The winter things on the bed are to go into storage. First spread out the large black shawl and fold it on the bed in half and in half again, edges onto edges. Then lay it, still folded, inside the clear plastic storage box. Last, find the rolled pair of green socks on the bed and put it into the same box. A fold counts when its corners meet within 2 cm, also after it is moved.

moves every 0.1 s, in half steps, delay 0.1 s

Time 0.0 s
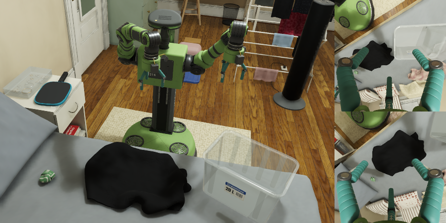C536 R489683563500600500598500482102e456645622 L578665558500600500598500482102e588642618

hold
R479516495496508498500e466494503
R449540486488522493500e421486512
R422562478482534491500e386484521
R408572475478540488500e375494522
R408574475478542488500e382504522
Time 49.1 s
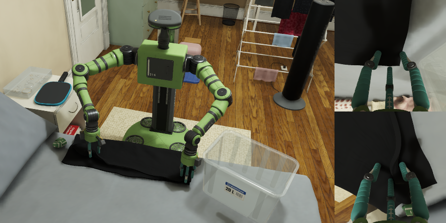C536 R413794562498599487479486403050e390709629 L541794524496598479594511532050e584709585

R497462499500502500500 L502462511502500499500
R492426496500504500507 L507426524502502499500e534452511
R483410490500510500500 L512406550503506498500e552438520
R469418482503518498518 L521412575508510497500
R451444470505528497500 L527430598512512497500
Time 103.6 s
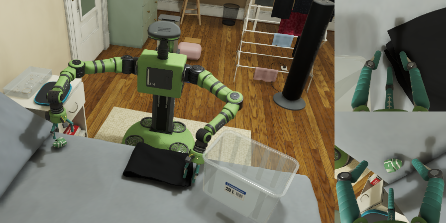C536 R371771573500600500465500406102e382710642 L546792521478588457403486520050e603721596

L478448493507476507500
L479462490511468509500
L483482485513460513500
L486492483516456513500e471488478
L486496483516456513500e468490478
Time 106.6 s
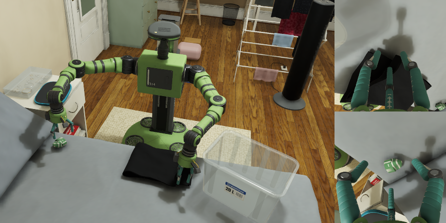C536 R371771573500600500465500406102e382710642 L532783509487596477440473425053e576720582

L486502493495548489500
L486502493494548487500
L486502493497548488500
L486504493497546488500
L486504493497546488500
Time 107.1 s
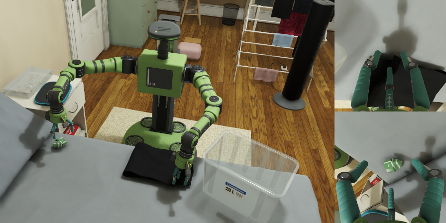C536 R371771573500600500465500406102e382710642 L529783507487597478415478452053e571720580

L486504493497546488500
L488506501498548487500
L491508511500546486500
L492512524504546485500
L493514533506544484500
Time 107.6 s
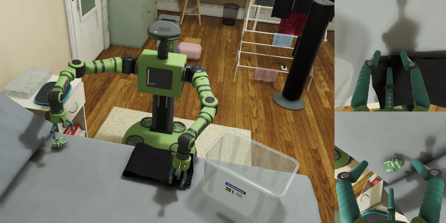C536 R371771573500600500465500406102e382710642 L527785508489598482402486484053e567721580

L494516538510544483500
L494516538510544483500
L496514534509540484500
L497512528507532486500e496492501
L498508518504520492500
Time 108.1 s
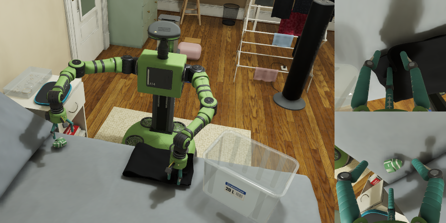C536 R371771573500600500465500406102e382710642 L526788516497599490401498514053e566721580

hold
L499500503502502499500
hold
L500500500
L500502500500500500484
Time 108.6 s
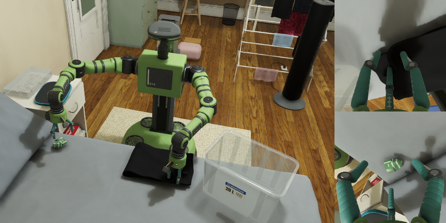C536 R371771573500600500465500406102e382710642 L526788517498600491402500518053e565720579

L503502501
L504502502500500500467
hold
L501502502
hold
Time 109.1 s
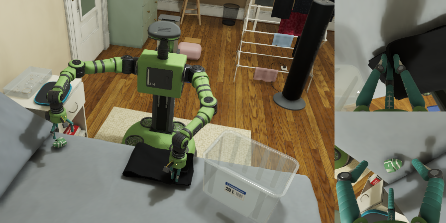C536 R371771573500600500465500406102e382710642 L526788517499600491402500518018e566720580

hold
hold
hold
hold
hold
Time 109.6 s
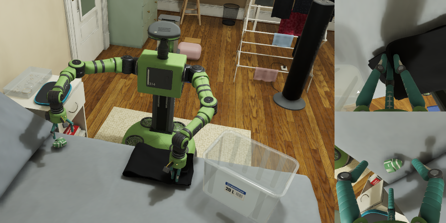C536 R371771573500600500465500406102e382710642 L526789517499600491402500518018e566720580

hold
hold
hold
hold
hold
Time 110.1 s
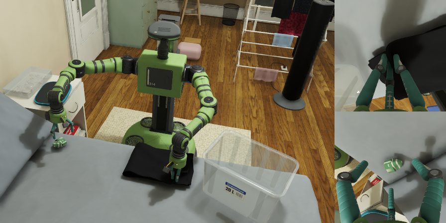C536 R371771573500600500465500406102e382710642 L526789517499600491402500518018e566720580

hold
hold
hold
hold
hold
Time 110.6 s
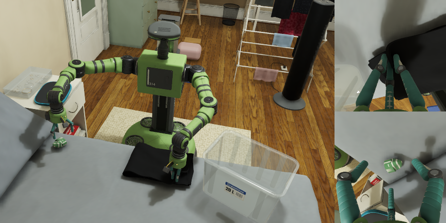C536 R371771573500600500465500406102e382710642 L526789517499600491402500518018e566720580

hold
hold
hold
hold
hold
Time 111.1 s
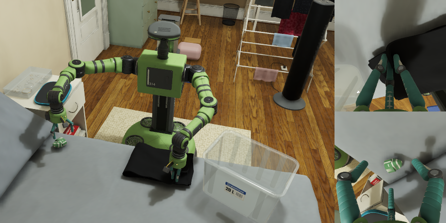C536 R371771573500600500465500406102e382710642 L526789517499600491402500518018e566720580

hold
hold
hold
hold
hold
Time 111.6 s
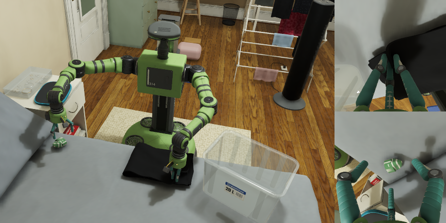C536 R371771573500600500465500406102e382710642 L526789517499600491402500518018e566720580

hold
hold
hold
hold
hold
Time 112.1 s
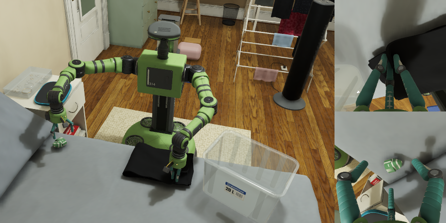C536 R371771573500600500465500406102e382710642 L526789517499600491402500518018e566720580

hold
hold
hold
hold
hold
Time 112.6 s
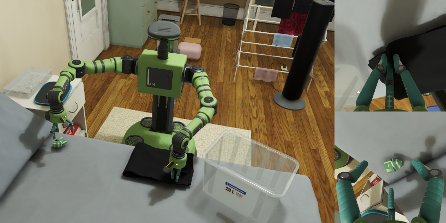C536 R371771573500600500465500406102e382710642 L526789517499600491402500518018e566720580

hold
hold
hold
hold
hold
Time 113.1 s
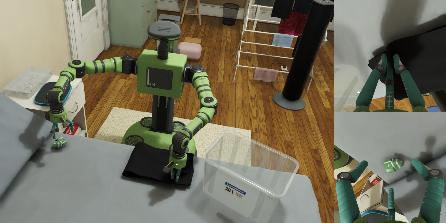C536 R371771573500600500465500406102e382710642 L526789517499600491402500518018e566720580

hold
hold
hold
hold
hold
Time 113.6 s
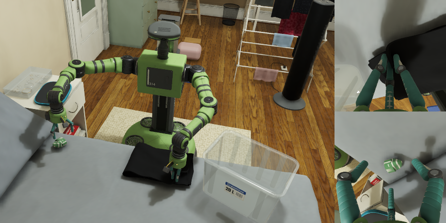C536 R371771573500600500465500406102e382710642 L526789517499600491402500518018e566720580

hold
L500500500500500500491
hold
hold
hold
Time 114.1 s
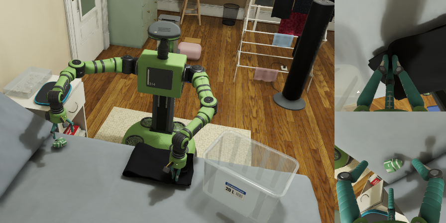C536 R371771573500600500465500406102e382710642 L526789517499600491402500518010e566720580

L500500500500500500495
L500500500500500500495
L501500502500500500495
L509492510503500501495
L518484519506500498500
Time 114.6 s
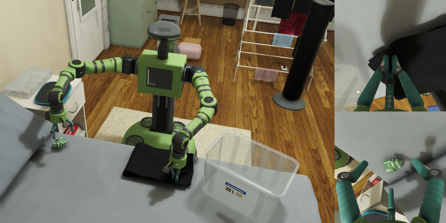C536 R371771573500600500465500406102e382710642 L527788518498600492402500518009e567720580

L527484525
L528492527507500496500
L531504525504500495500
L529512522503500493500
L524514518
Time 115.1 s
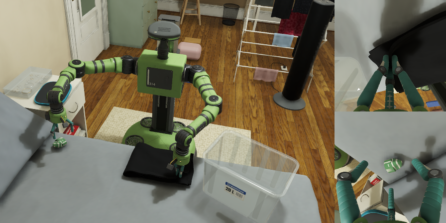C536 R371771573500600500465500406102e382710642 L533787523501600495402502518009e574719581

L516512513502500496500
L510508508
hold
hold
L501502502
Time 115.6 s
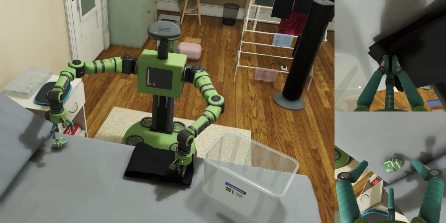C536 R371771573500600500465500406102e382710642 L535788524502600496402503518009e575719582

hold
hold
hold
L509506496
L517510496499500498511
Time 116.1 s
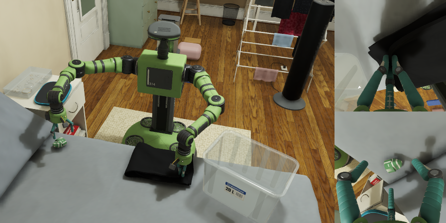C536 R371771573500600500465500406102e382710642 L535788524502600496402503518009e576719582

L518510495
L512502497500500500527
L508496497
L506494498500500500518
L513484498491500501500
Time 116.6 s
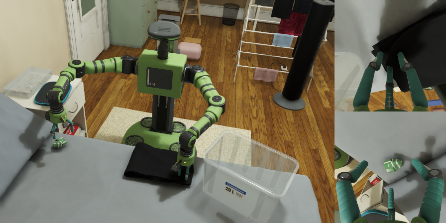C536 R371771573500600500465500406102e382710642 L538789524503600496402503518047e577720582

L519472497481500501510
L523462494473500503500
L517460496470502508511
L509462496469502511500
L503466498472502512504
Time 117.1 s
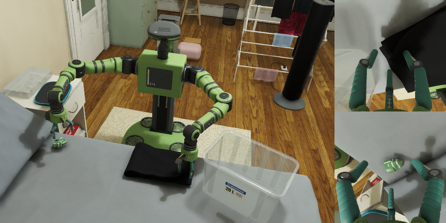C536 R371771573500600500465500406102e382710642 L541782523499598478402503518067e589716587

L499472498478500510500e540488524
L497480499483500507500e528490517
L497488499489500505500e517494510
Le509494506
hold
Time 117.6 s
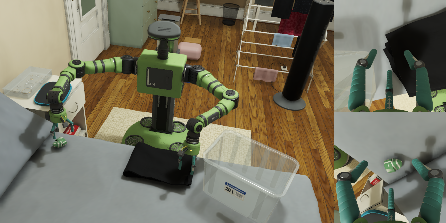C536 R371771573500600500465500406102e382710642 L541778523494594466402500518070e595715590

hold
hold
hold
hold
hold
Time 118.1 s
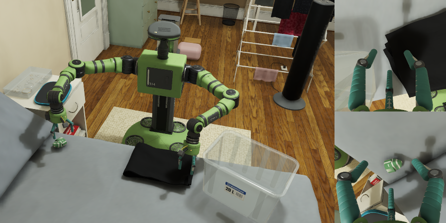C536 R371771573500600500465500406102e382710642 L541778523493594466402500518070e595714590

hold
L505508518514500500496
L510516539529500500493
L514522556539502500500
L512524562540502499496
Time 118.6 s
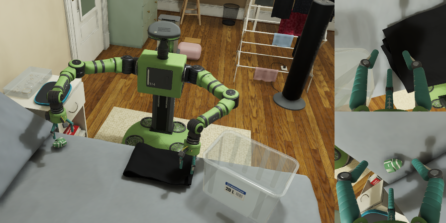C536 R371771573500600500465500406102e382710642 L543780528494597478402498518063e595714590

L512524562539502500500
L512524557539502500500
L510528547532500500500
L508532533524500500500
L505536521514500500500
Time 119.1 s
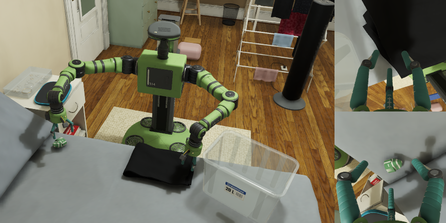C536 R371771573500600500465500406102e382710642 L545786539493600503402493517059e594717589

L502536511
L501530504
L499522503500500500489
L496512501
L491504501501500502484
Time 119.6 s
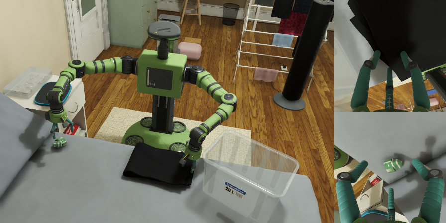C536 R371771573500600500465500406102e382710642 L545791540493600506402492517048e593720589

L488500501500500500500
L487496502499500496490
L485496503498500489490
L484494501497500488490
L485494503498502489490
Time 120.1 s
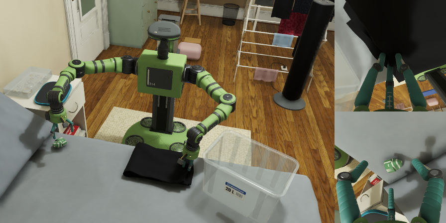C536 R371771573500600500465500406102e382710642 L542791541497600506402496517021e591719588

L487494502499500491490
L488496501499500496491
L491498501
hold
hold
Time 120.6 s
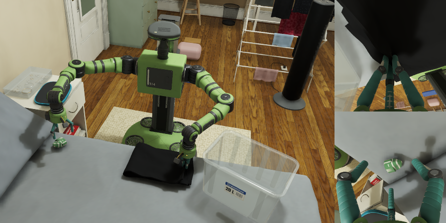C536 R371771573500600500465500406102e382710642 L540790541501600505402500517010e588719586

hold
L500500500500500500495
L500500500500500500495
hold
hold
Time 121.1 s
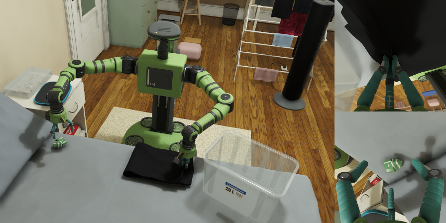C536 R371771573500600500465500406102e382710642 L540790541501600505402500517009e588719586

hold
hold
L502484506497500499500
L503470512494500502500e521478510
L508460519491500501500
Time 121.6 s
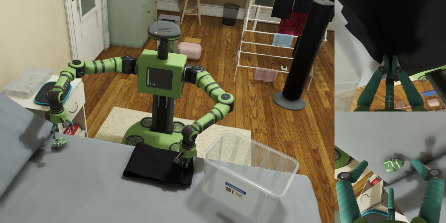C536 R371771573500600500465500406102e382710642 L540788542501600503402500517009e590718587

L510466522
L513480527496500501500
L513494530
L516504530
L515512529
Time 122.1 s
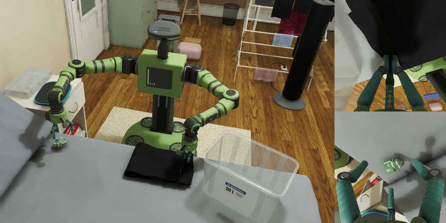C536 R371771573500600500465500406102e382710642 L543784547500600500402500517009e596715591

L513518520
L511522512
L508518504
L506514501
L503508501
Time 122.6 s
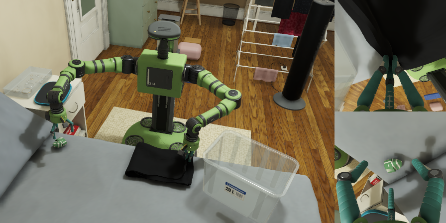C536 R371771573500600500465500406102e382710642 L545787550500600500402500517009e599716593

hold
hold
hold
hold
hold
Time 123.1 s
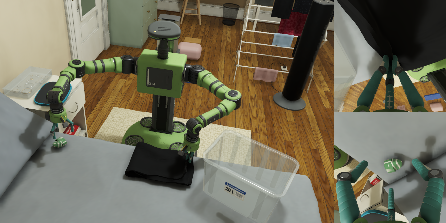C536 R371771573500600500465500406102e382710642 L545788550500600500402500517009e599717593

hold
hold
hold
L502498499500500500511
L504500499500500500531
